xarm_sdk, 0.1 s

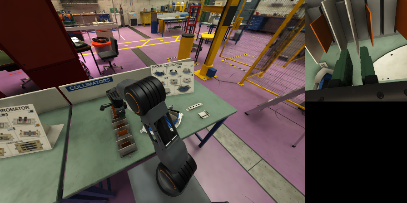R 507 126 105, 0 -1 -100, 100 -3 0, 16. Base. Camera 13 130 674, 63 -32 -71, -45 -89 0
arm.set_servo_cartesian([506.7, 125.6, 104.8, 179.9, 0.4, 88.4])
arm.set_gripper_position(148)
base.move(0.0, 0.0, 0.0)

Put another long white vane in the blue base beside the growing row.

arm.set_servo_cartesian([508.9, 127.8, 99.7, 179.7, 0.0, 88.6])
